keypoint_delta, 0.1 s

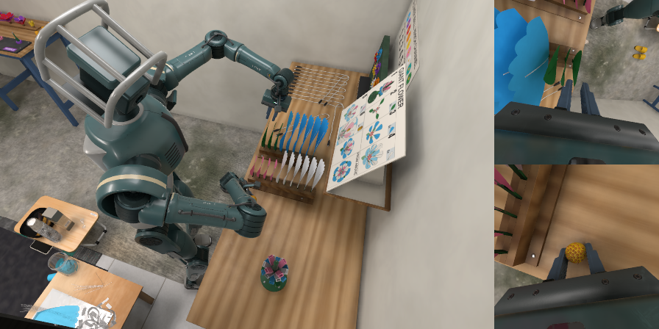R -12 1079 592, 41 91 9, 20 1 -98, 33. L 76 844 872, -19 98 6, -93 -20 32, 17. Base. Camera 1877, -3 81 59, 100 3 0

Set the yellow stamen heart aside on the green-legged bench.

R500500500506500468493500533 L500505499500500501500500502 B500500500
